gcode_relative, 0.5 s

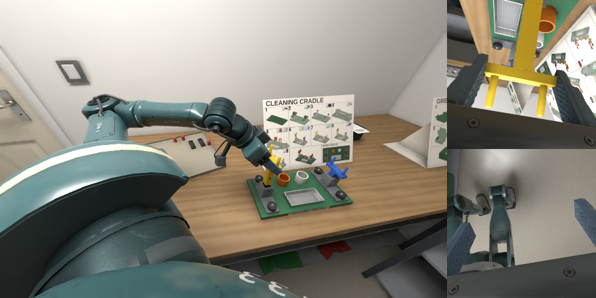R 329 -319 321, 0 0 -100, 0 -100 0, 110. L 400 222 180, 59 -37 -72, 52 85 -1, 71. Base. Head 49 37. Camera 86 66 468, 52 61 -60, 76 -65 0

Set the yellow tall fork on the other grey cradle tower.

T2 G91 G1 X1.5 Y-0.1 Z-9.9 A0.0 B-0.6 C0.5 S61.3
